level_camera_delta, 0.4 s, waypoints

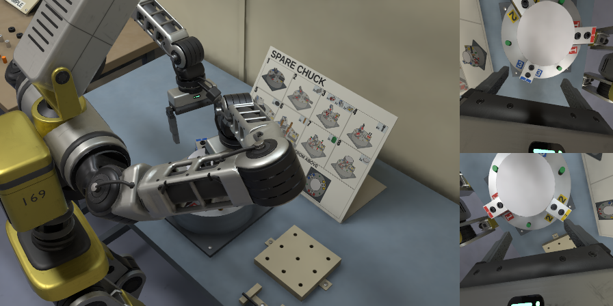R -6 846 854, -8 99 15, 87 0 49, 106. L -85 845 999, 7 99 -15, -89 0 -46, 106. Base. Camera 1032, 0 68 74, 100 1 0

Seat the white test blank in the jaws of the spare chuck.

R573527425486500493504 L505526581515546504504 B500500500
